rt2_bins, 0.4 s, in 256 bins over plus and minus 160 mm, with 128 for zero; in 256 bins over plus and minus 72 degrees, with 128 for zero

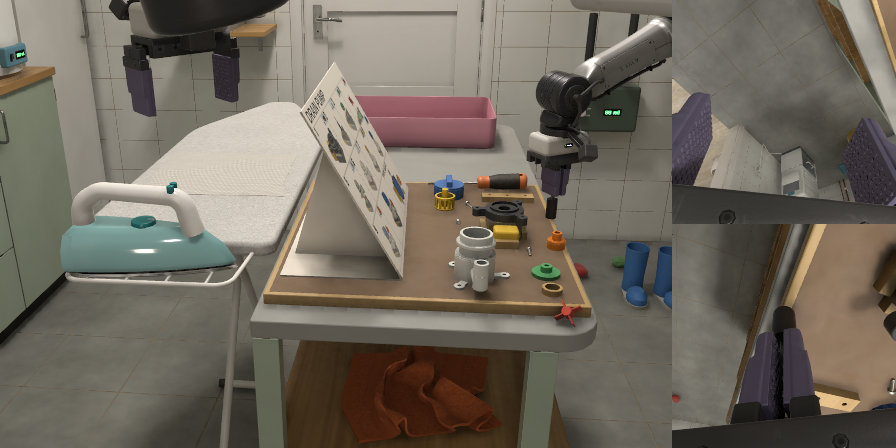R 339 -254 79, 0 0 -100, 29 96 0, 5. L 360 466 351, 0 0 -100, 0 -100 0, 94. Base. Camera -378 854 523, 72 -59 -38, -64 -77 -1

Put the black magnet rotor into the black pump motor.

0 129 133 147 128 128 128 255 128 128 128 128 128 128 0 128 128 128
